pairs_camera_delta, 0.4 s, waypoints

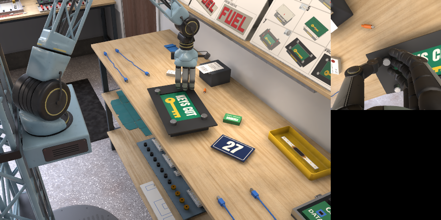R 91 -121 1546, 1 82 58, -10 58 -81, 20, tips 0 -20 175, 30 16 177, 0 23 179, -30 16 177. Camera 869, -2 -82 -57

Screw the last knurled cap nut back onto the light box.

position x=+0 y=+0 z=+2 rotation rx=+0.2 ry=+8.2 rz=+5.7 grip=-15 thumb thumb_x=+0 thumb_y=+5 thumb_z=-2 index index_x=+0 index_y=-2 index_z=-1 middle middle_x=+0 middle_y=-8 middle_z=-2 ring ring_x=+0 ring_y=-3 ring_z=+0
